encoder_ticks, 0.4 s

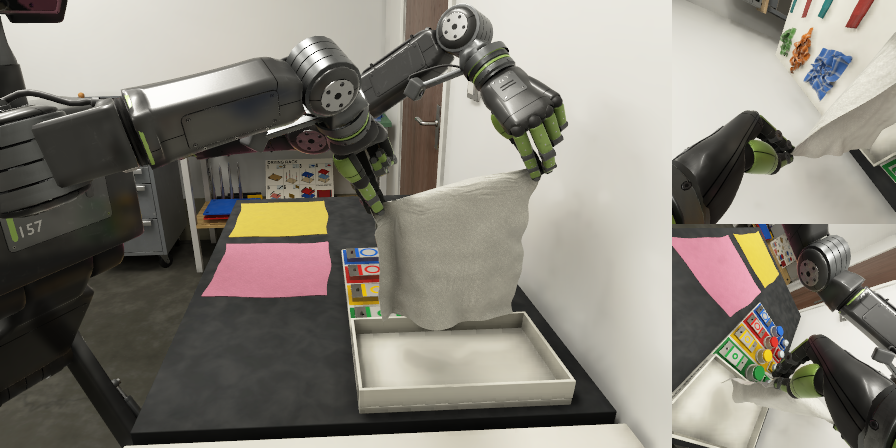R joints 103 -10 -85 43 -55 67 100, 527 208 262, 36 23 -90, -54 84 0, 0, tips 14 38 126, 25 49 125, 7 52 127, -10 41 60, -21 41 54. L joints 92 26 -35 39 59 -79 -66, 719 332 307, 44 29 -85, -54 84 1, 0, tips 14 -42 125, 24 -49 125, 5 -47 126, -10 -43 56, -22 -42 51. Torso joints 395. Base. Camera 804 -361 494, -48 79 -38, 86 51 -2
3226,1932,1079,2543,1426,2806,3189,0,14,38,126,25,49,125,7,52,127,-10,41,60,-21,41,54,3090,2345,1655,2492,2716,1151,1296,0,14,-42,125,24,-49,125,5,-47,126,-10,-43,56,-22,-42,51,395,0,0,2048

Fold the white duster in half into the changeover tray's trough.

3220,1928,1077,2541,1425,2803,3189,0,15,49,123,23,44,123,7,47,124,-10,42,59,-21,41,54,3081,2350,1658,2501,2718,1153,1295,0,16,-54,121,22,-43,123,5,-41,122,-10,-43,56,-22,-42,51,395,0,0,2048
